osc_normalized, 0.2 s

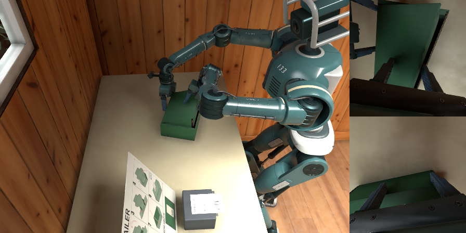R 591 -58 70, 0 0 -100, -4 -100 0, 100. L 458 -8 112, 38 -2 -93, -93 3 -38, 61. Base. Camera 331 1033 1023, 15 -71 -69, -98 -19 -2

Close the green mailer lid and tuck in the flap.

[0.000, 0.000, 0.000, 0.000, 0.000, 0.000, -0.81, -0.025, 0.003, 0.000, 0.002, 0.122, -0.004, -0.43, 0.000, 0.000, 0.000]
